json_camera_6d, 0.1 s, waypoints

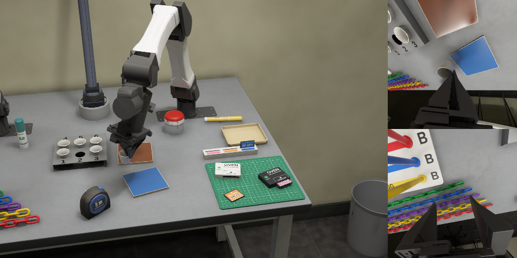R -544 83 1252, 2 81 59, 99 -12 12, 75. L -169 67 1351, -29 89 35, 88 39 -27, 3. Camera 852, 0 -85 -53
{"right": {"position": [-0.544, 0.083, 1.252], "rotation": [-0.168, -0.577, 0.799, 0.986, -0.115, 0.124], "gripper": 0.075}, "left": {"position": [-0.169, 0.067, 1.351], "rotation": [0.379, -0.229, 0.897, 0.878, 0.395, -0.270], "gripper": 0.003}}

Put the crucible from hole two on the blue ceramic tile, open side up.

{"right": {"position": [-0.544, 0.083, 1.252], "rotation": [-0.168, -0.577, 0.799, 0.986, -0.115, 0.124], "gripper": 0.075}, "left": {"position": [-0.119, 0.091, 1.338], "rotation": [0.263, -0.238, 0.935, 0.927, 0.331, -0.176], "gripper": 0.000}}
